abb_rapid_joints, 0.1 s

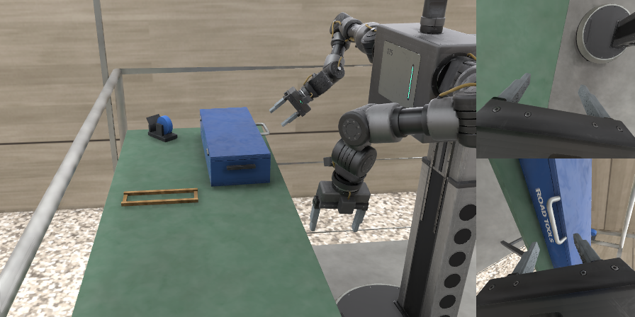R joints 60 97 -121 142 30 -45 -24, 362 -468 153, 76 -9 -64, 64 0 77, 68. L joints 107 60 -120 121 -61 3 52, 437 345 162, 5 -21 -98, -99 10 -7, 94. Torso joints 779. Base. Camera 842 1272 786, -16 -90 -41, -98 18 0
T_ROB_R: MoveAbsJ [60.5,97.3,-120.8,141.8,29.8,-45.3,-24.3], vmax, fine, tool0;
T_ROB_R: g_MoveTo 67.8;
T_ROB_L: MoveAbsJ [106.9,60.3,-120.2,120.9,-60.6,3.2,52.4], vmax, fine, tool0;
T_ROB_L: g_MoveTo 94.5;
Set_torso [779.4];
Set_base [0.0,0.0,0.0];

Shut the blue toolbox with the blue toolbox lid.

T_ROB_R: MoveAbsJ [59.6,103.8,-111.7,142.2,13.8,-44.0,-14.4], vmax, fine, tool0;
T_ROB_R: g_MoveTo 81.8;
T_ROB_L: MoveAbsJ [106.8,60.3,-120.2,120.7,-60.6,3.3,52.4], vmax, fine, tool0;
T_ROB_L: g_MoveTo 98.5;
Set_base [-0.1,0.0,0.0];
